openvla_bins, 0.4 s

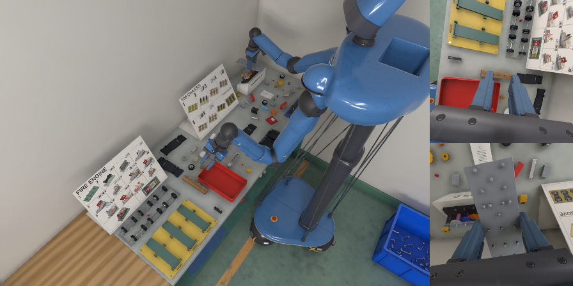R 241 -515 1960, 0 62 79, -54 66 -52, 57. L -40 97 1364, -44 65 62, -75 -64 14, 27. Base. Camera 1444, 0 -62 -78

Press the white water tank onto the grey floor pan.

139 199 99 127 176 187 128 132 102 195 133 141 117 73 128 128 128
